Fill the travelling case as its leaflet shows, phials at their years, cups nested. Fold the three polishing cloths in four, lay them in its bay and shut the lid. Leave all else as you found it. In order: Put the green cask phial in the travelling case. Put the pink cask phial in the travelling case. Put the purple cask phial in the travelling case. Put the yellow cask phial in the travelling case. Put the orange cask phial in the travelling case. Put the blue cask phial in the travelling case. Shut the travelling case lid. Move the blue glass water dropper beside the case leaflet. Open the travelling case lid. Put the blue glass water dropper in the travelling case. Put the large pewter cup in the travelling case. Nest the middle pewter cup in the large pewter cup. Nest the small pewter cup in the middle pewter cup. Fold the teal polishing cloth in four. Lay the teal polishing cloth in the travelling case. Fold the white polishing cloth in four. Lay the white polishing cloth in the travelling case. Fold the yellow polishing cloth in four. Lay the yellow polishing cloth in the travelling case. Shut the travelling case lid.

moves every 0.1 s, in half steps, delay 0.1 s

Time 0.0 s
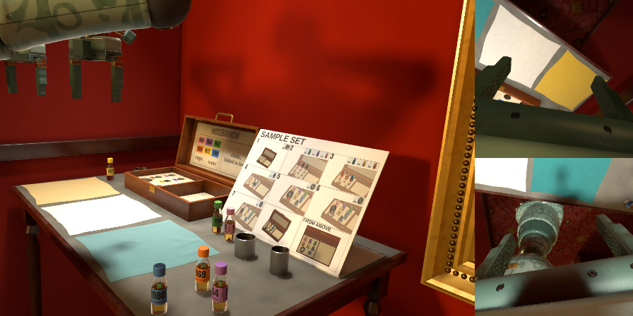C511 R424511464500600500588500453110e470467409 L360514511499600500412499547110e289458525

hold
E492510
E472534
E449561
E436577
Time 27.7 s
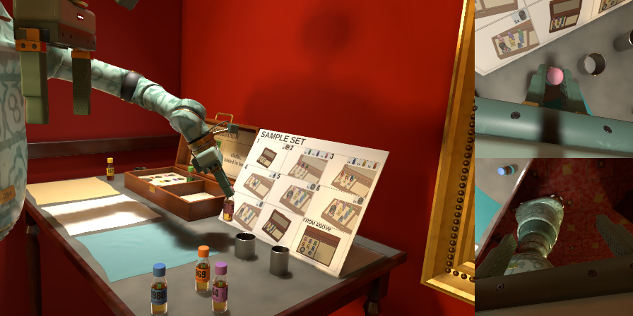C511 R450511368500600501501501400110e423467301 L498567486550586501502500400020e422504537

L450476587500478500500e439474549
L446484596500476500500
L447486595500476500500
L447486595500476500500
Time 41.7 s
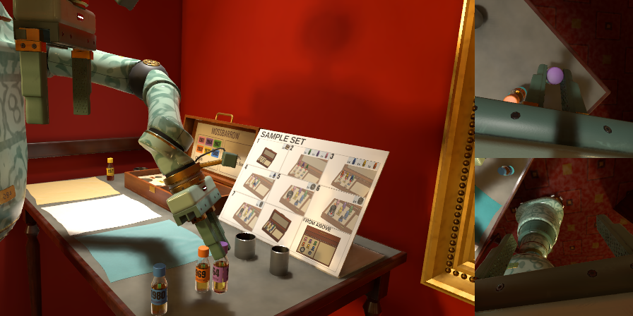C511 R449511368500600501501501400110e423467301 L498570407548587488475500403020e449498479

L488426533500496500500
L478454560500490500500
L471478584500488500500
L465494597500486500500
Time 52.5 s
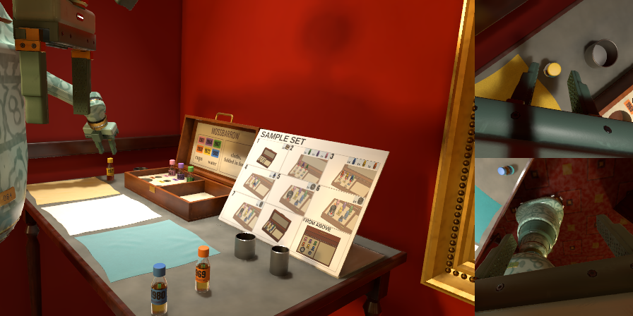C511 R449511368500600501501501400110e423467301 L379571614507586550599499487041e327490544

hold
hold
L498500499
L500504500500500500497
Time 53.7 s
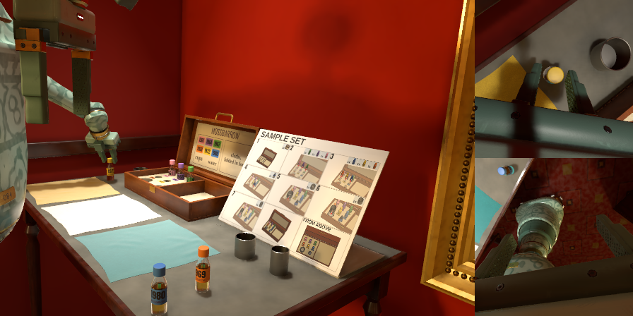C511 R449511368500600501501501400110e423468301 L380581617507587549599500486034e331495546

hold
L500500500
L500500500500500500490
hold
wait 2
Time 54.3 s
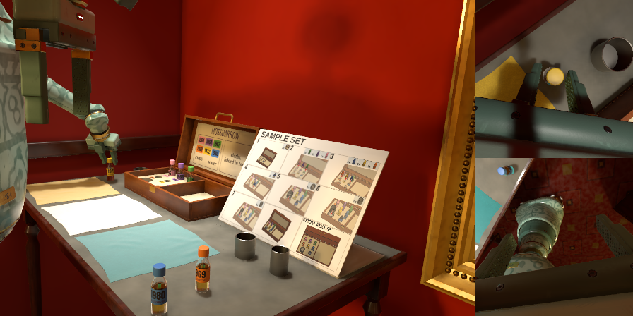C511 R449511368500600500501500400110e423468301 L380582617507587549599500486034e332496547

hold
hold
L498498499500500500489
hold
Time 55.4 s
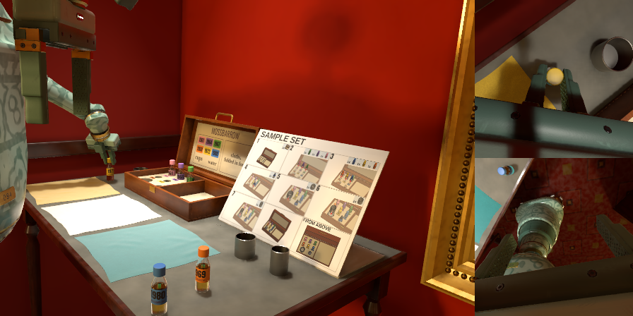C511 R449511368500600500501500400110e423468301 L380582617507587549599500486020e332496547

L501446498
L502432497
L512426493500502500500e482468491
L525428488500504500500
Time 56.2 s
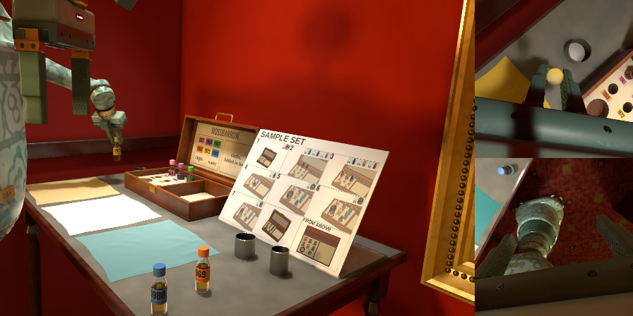C511 R449511368500600500501500400110e423467301 L391560612511587549597500477020e330485546

L593488460500524500500e533504519
L594492459500524500500
L593496460500524500500
L592504462500524500500
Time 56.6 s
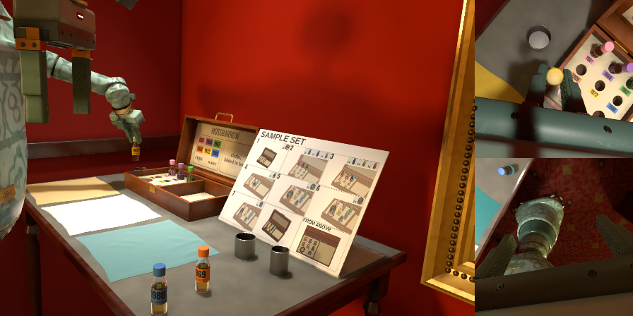C511 R449511368500600500501500400110e423467301 L413558602520587545591501458020e341485552

L595506462501522498500
L592508462499522497500e559510520
L580514466498522499500e552510515
L564522472500518500500e549508513
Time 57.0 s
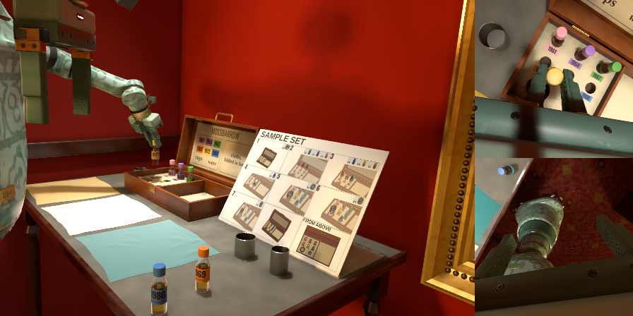C511 R449511368500600500501500400110e423467301 L433560594528587541583500444020e353486556

L540534483500510500500
L517544492
L501540498
L498530499
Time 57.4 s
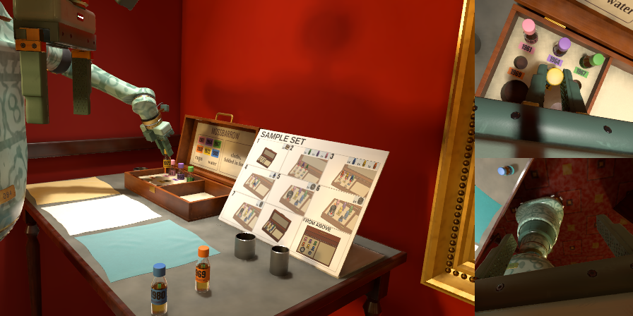C511 R449511368500600500501500400110e423467301 L441567591530587539579500438020e360487558

L498516499
hold
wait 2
L499500502
L499502502
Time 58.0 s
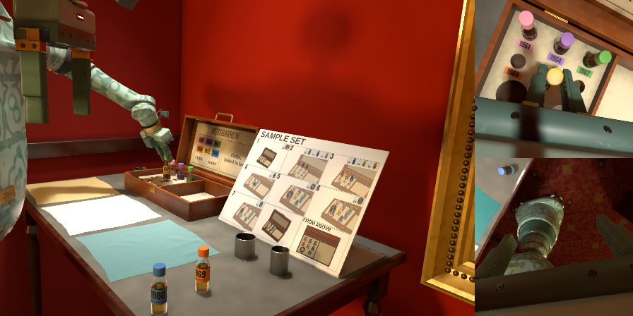C511 R449511368500600500501500400110e423467301 L440571591530587539579500439020e362487558

L499504502
L500506500
L500506500
L498506499
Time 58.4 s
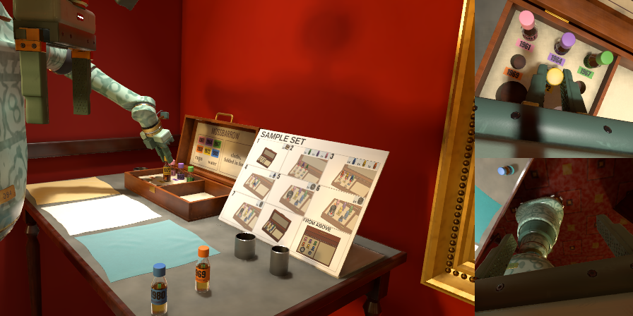C511 R449511368500600500501500400110e423467301 L441572591530587539579500438020e363487558

L498508499
L500510500
L500512500
L498514499
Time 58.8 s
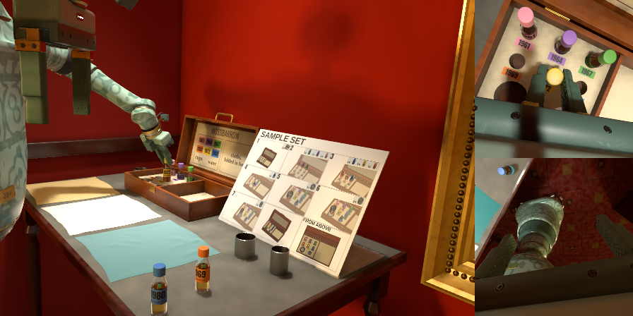C511 R449511368500600500501500400110e423467301 L441575591530587539579500439020e364487558

L498514499
L500514500
L500514500
L498512499
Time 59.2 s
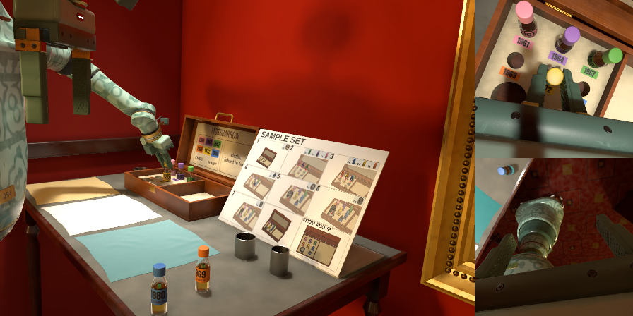C511 R449511368500600500501500400110e423467301 L441577591530587539579500438020e366488558

L498508499
L498504499
hold
L500500500
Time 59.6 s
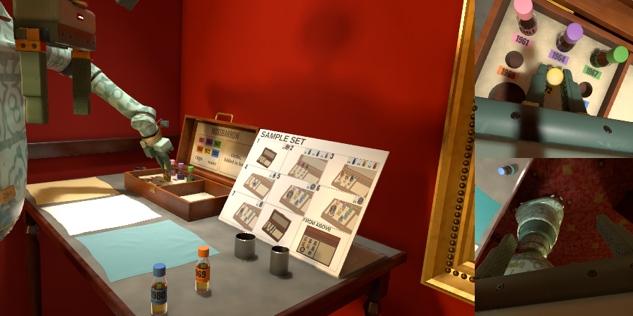C511 R449511368500600500501500400110e423467301 L440580591530587539579500439020e367488559

hold
hold
L498498499500500500515
hold
hold
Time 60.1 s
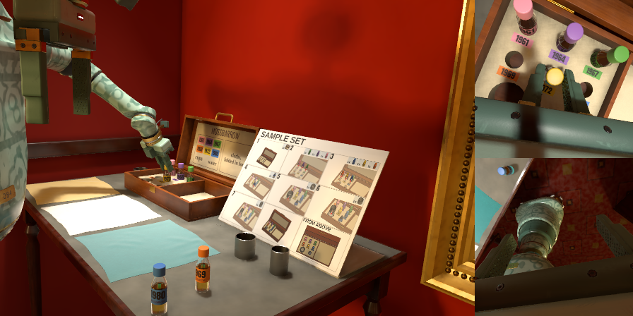C511 R449511368500600500501500400110e423467301 L440580591530587539579500439035e367488559

L500500500
L500498500
L496482495
L492464490501500498503
L493452481501502498500
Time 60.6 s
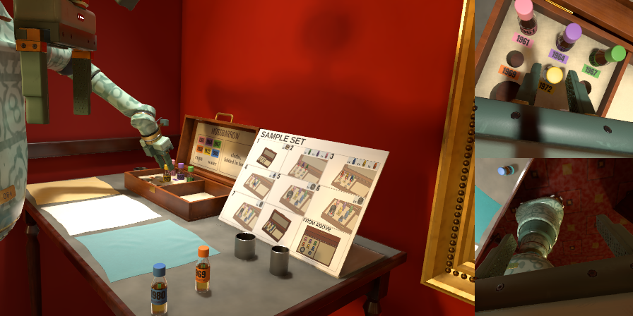C511 R450511368500600500501500400110e423467301 L440576590531587539579500439038e364487558

L499446468500506500500
L516458446500518500500e478500497
L535472425500530500500e494504498
L546480415500536500500e509502501
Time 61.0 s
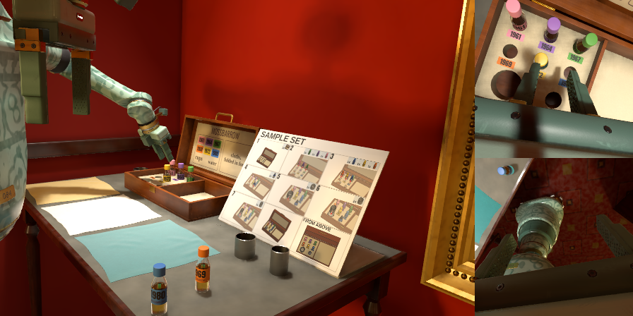C511 R449511368500600500501500400110e423467301 L442568582534586537573500431038e359486558

L549484410500538500503e519500503
L548486409500536500500e527502503
L547488406500534500500
L542492403500530500500
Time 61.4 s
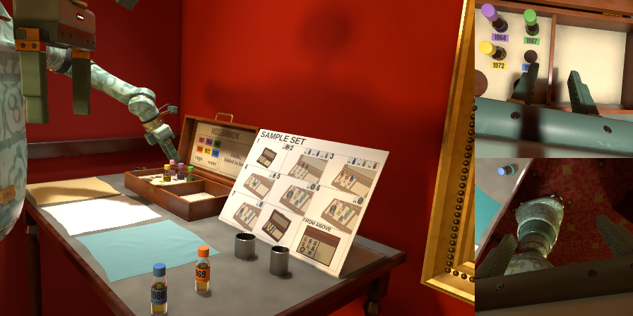C511 R449511368500600500501500400110e423467301 L452564562543586527552501415041e362487558

L540496399500528500500
L539498397498524499500
L538500395498524499500
L535500396500524500500
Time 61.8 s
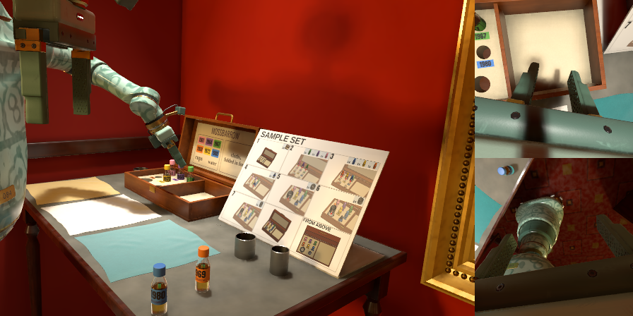C511 R449511368500600500501500400110e423467301 L462564537548586516531500405041e376487559

L535500399499524502500
L538500395500524500500
L538500395500522500500
L535498396498522499500e582504477
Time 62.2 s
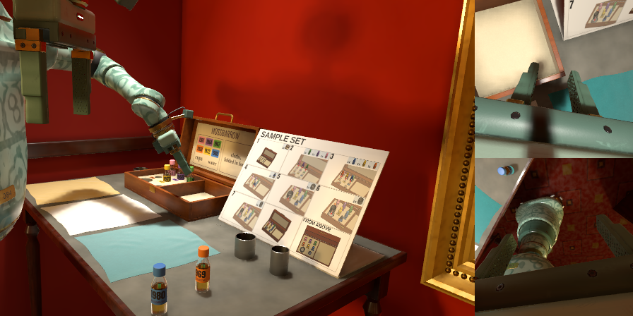C511 R449511368500600500501500400110e423467301 L468564518549586509517501401041e388489557

L535498396498524499500e584502471
L535498396500524500500e584502467
L535500396500524500500e584504459
L530502395500522500500e580506454
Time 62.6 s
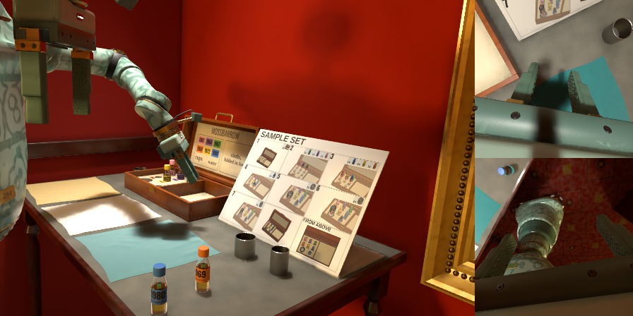C511 R449511368500600500501500400110e423467301 L477564493550586499497501400041e411490549

L525504397500520500500e576508450
L517508394498516499500e573512443
L513510393498512499500e571514436
L510512394500510500500e568518430
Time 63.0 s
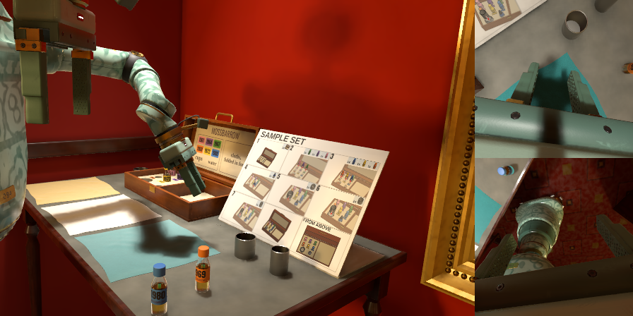C511 R449511368500600500501500400110e423467301 L481565473550586493486501401041e423491540

L508512393500512500500e563518426
L508514393500512500500e558516423
L509514396498510499500e551516419
L508512397498510499500
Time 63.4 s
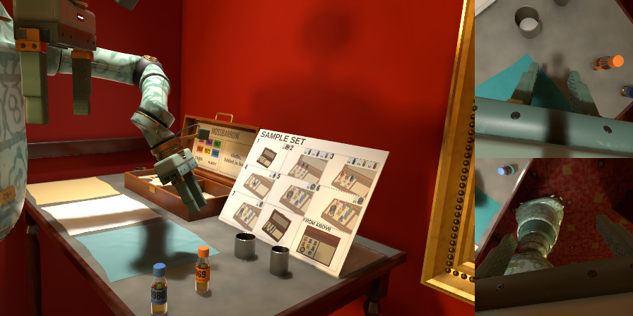C511 R449511368500600500501500400110e423467301 L483569450549587490478501402041e437495523

L506510403500510500500
L506508418500508500500
L505508434498508499500
L504506450498506499500
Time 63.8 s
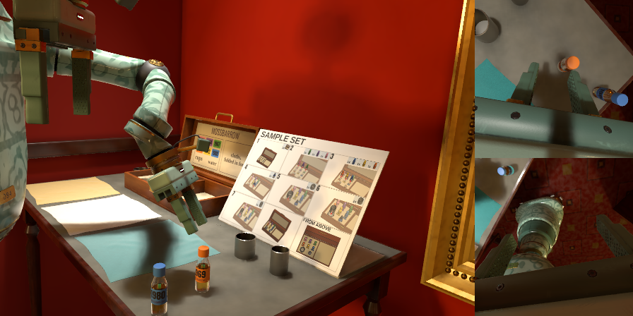C511 R449511368500600500501500400110e423467301 L484571430548587487472501404041e445498506

L503502466500504500500
L500500481
hold
hold
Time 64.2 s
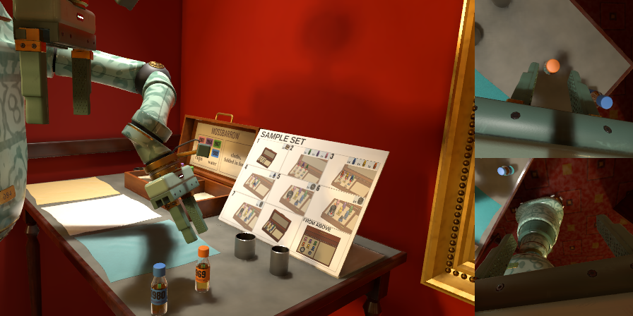C511 R449511368500600500501500400110e423467301 L485572424548587485469501405041e447500499

hold
hold
L503506499500500500497
L506516499497500501495
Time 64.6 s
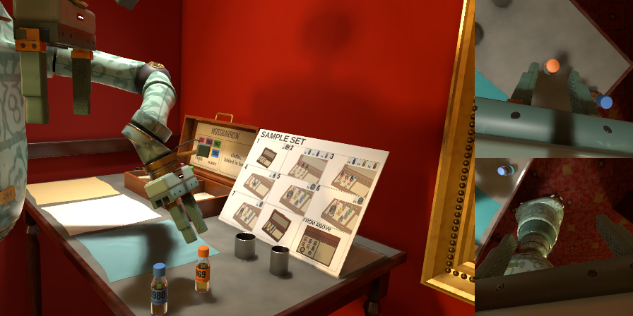C511 R449511368500600500501500400110e423467301 L485572424548587485469501405038e447500499

L508524498
L510528499
L510528499
L508526498500500500496
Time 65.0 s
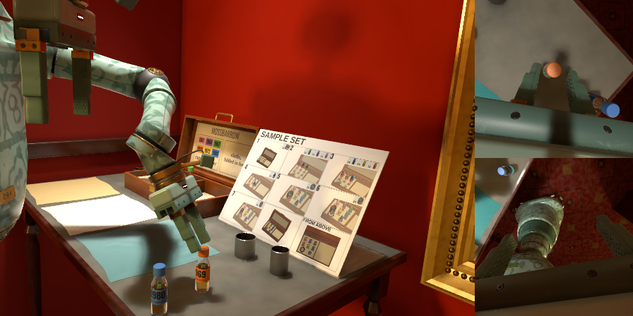C511 R449511368500600500501500400110e423467301 L487578423547587484469500405036e446505498

L506520499
L506514499
hold
hold
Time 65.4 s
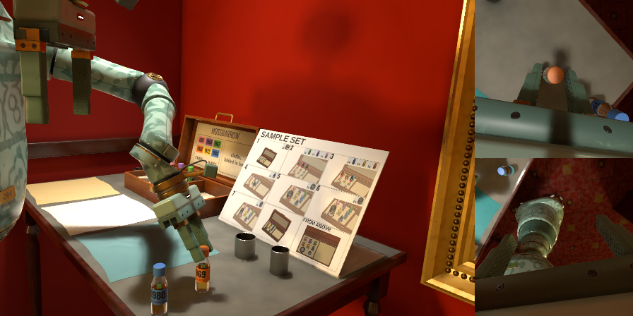C511 R449511368500600500501500400110e423467301 L489582423547587484469500405032e446507497

hold
L500500500500500500492
hold
hold
hold
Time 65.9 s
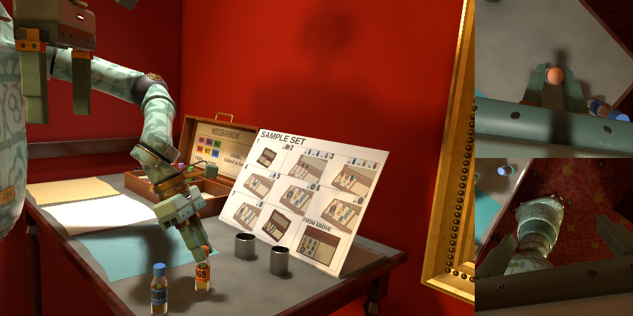C511 R449511368500600500501500400110e423467301 L489582423547587484469500405024e446507497

L497498501500500500489
hold
hold
hold
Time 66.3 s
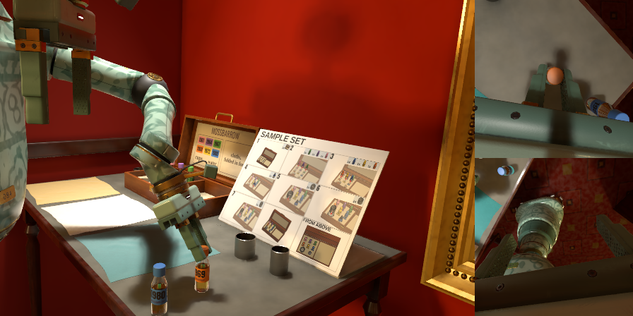C511 R449511368500600500501500400110e423467301 L489582423547587484469499405020e446507497

L500498500500500500493
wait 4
L499482502
L499460502
L499438502e509456508
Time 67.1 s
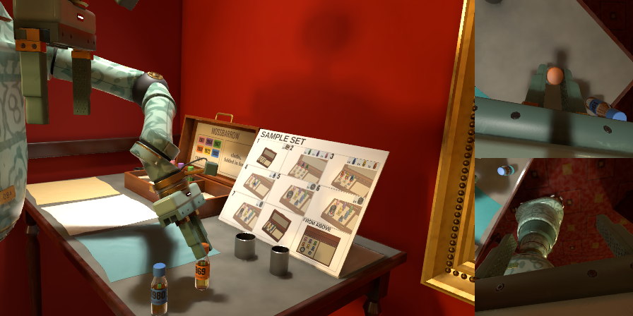C511 R450511368500600501501501400110e423467301 L489578423547587484469499405020e446505498

L497428508e507448514
L495428526500498500500e502450530
L492436545500494500500e494456546
L488458573500490500500e482470564
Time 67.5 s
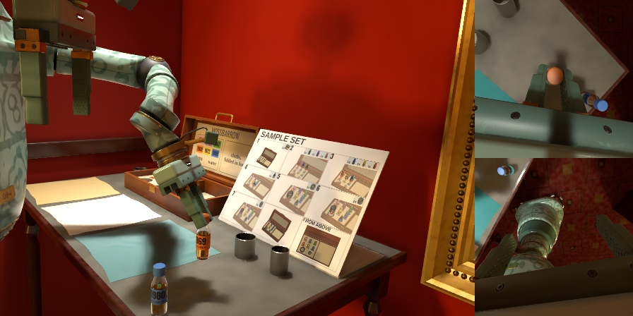C511 R449511368500600501501501400110e423467301 L488565427548587485470500404020e447496502

L484478594500488500500e469480580
L480490607500488500500e460486586
L479492608500486500500e454486585
L480492607502486501500
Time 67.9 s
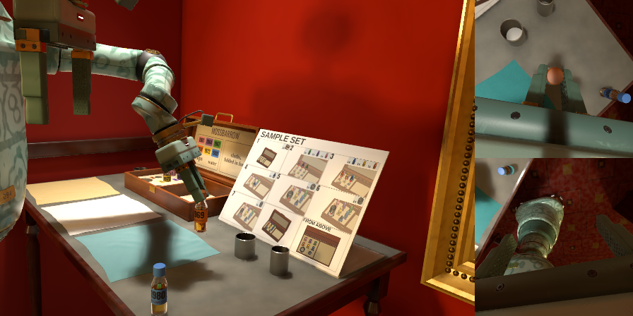C511 R449511368500600501501501400110e423467301 L484560450549586489480499402020e438490523

L482490608502486501500
L482490608500486500500
L479490608500486500500
L479490608500486500500
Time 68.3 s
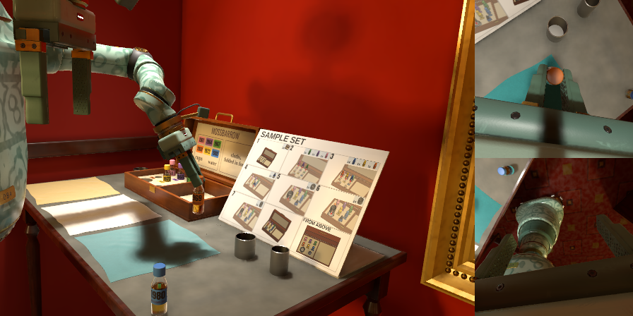C511 R449511368500600501501501400110e423467301 L481558470550586494489499401020e428489535

L477490607502486501500e421486558
L471494606502482501500e418490552
L464498603500478500500e419492543
L459498602500474500500e414498539
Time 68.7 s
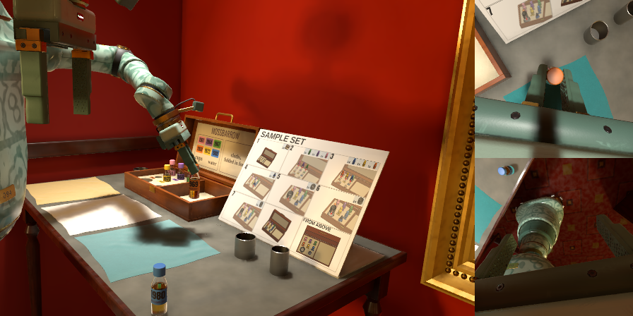C511 R449511368500600501501501400110e423467301 L475556493550587500501499400020e411487549

L456498603500474500500e409504533
L456498600502474501500e410502527
L455498602502474501500e410500520
L456498600500474500500
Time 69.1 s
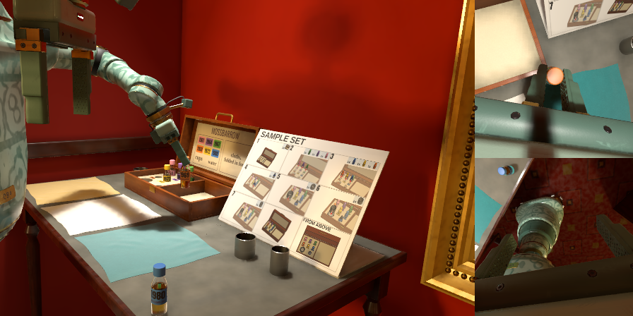C511 R449511368500600501501501400110e423467301 L465556517549587510522499402020e386487557

L456498603500474500500
L456498600502474501500
L456498600502474501500e425502498
L455498602500474500500e428504496
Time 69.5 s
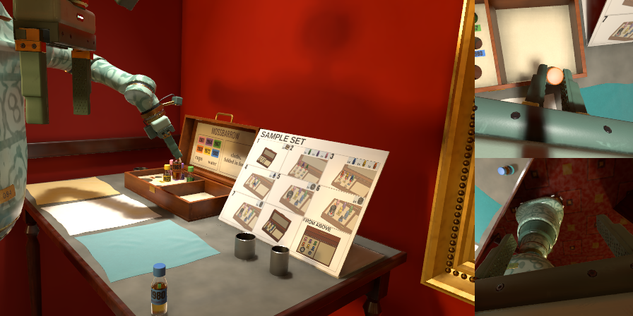C511 R449511368500600501501501400110e423467301 L457556537546587519538499408020e372486559

L455498602500474500500e434506495
L456498600500474500500e443502492
L453498601502474501500e449502490
L456500600502476501500e456502490
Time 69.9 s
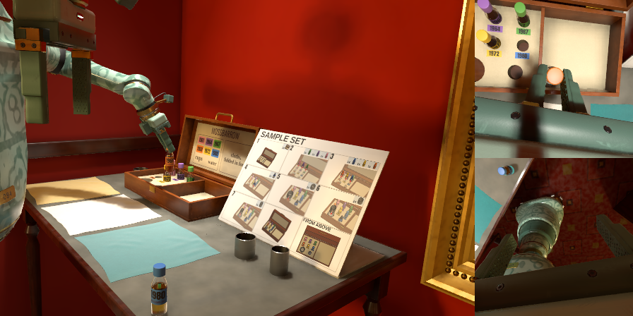C511 R449511368500600501501501400110e423467301 L446555562541587528557499418020e355487557

L459502600500476500500
L459504600500474500500
L459506602503474499500
L460506601503476499500
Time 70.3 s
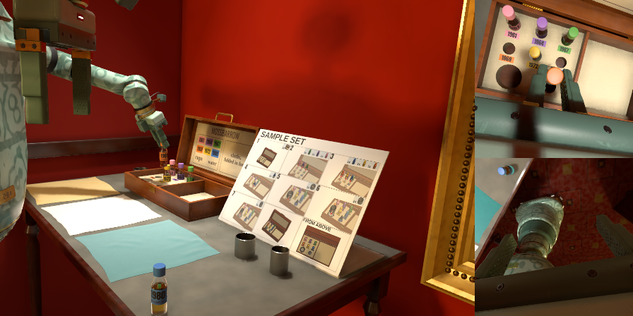C511 R449511368500600501501501400110e423467301 L438557583535587535572499430020e350487555

L460508598500476500500e494508498
L467518583500480500500
L474530565502484501500
L488544537
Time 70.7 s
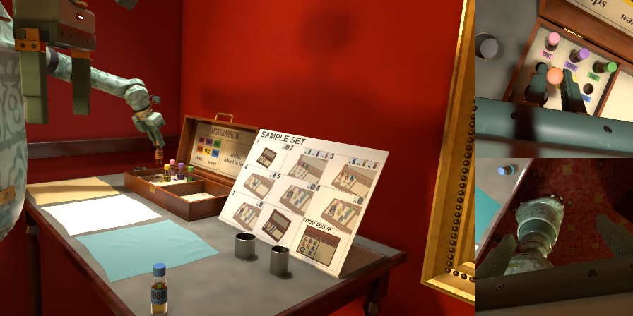C511 R449511368500600501501501400110e423467301 L431560600530587539580499441020e350488555

L497552515
L502546501
L501534498
L500518500
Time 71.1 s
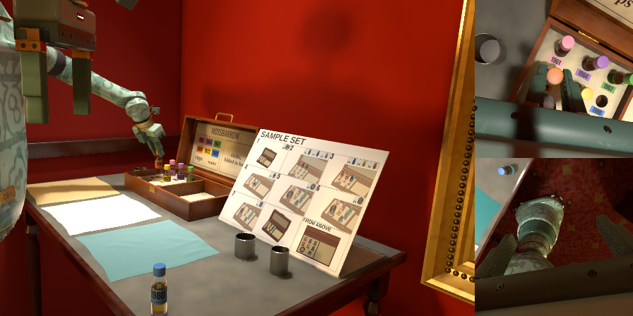C511 R449511368500600500501500400110e423467301 L430570604528587540582500442020e354489557

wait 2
L499498497
hold
L499500497
hold
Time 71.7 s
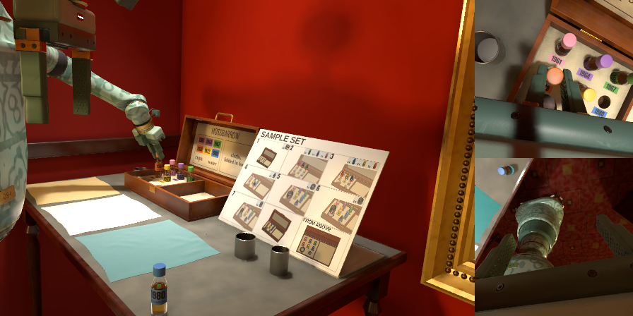C511 R449511368500600500501500400110e423467301 L430572604528587540582500442020e356489557

L499502497
L499504497
L501506498
L500506500
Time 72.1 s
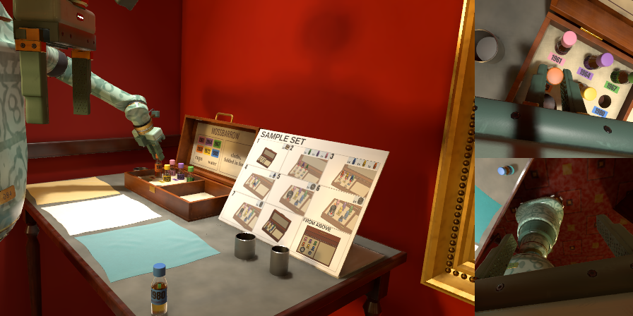C511 R449511368500600500501500400110e423467301 L430572603528587540582500442020e356489557

L500508500500498500500
L498510499
L498510499
L500512500
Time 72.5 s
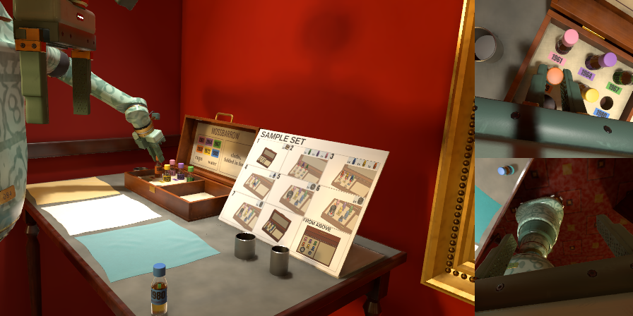C511 R449511368500600500501500400110e423467301 L430575603528587541582500443020e357490557

L500514500
L500516500
L498514499e512494503
L498512499e512492503
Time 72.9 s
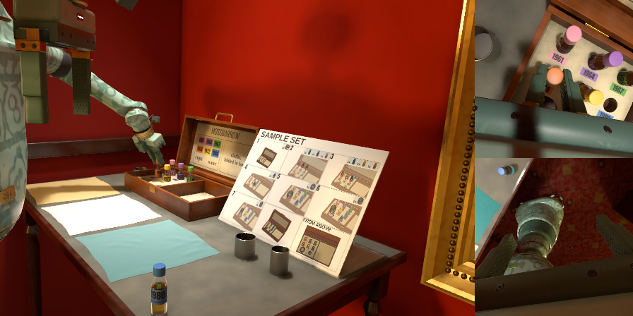C511 R449511368500600500501500400110e423467301 L430578603528587541582500443020e359490557

L500508500e511494502
L500504500e506496502
hold
L498500499
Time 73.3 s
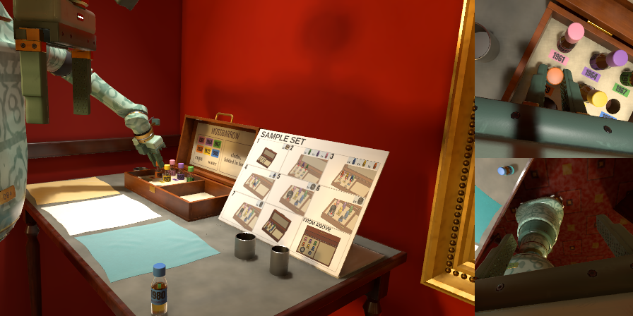C511 R449511368500600500501500400110e423467301 L430580603528587541582500443020e361488558

hold
hold
L500498500500500500515
hold
hold
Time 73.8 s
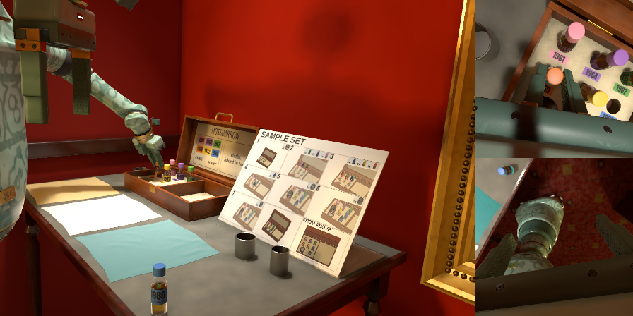C511 R449511368500600500501500400110e423467301 L430580603528587541582500443034e361488558

hold
L499498497
L496484495
L492466490
L493452481500502500503
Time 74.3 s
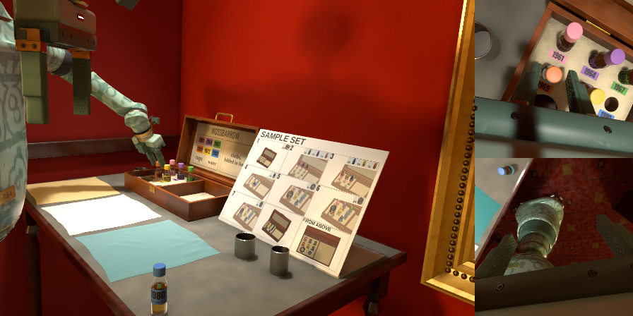C511 R450511368500600500501500400110e423467301 L430576602528587541582500443035e358488557

L502448468500506500500
L522460445500514500500
L542474425500524500500
L556484415501530498500
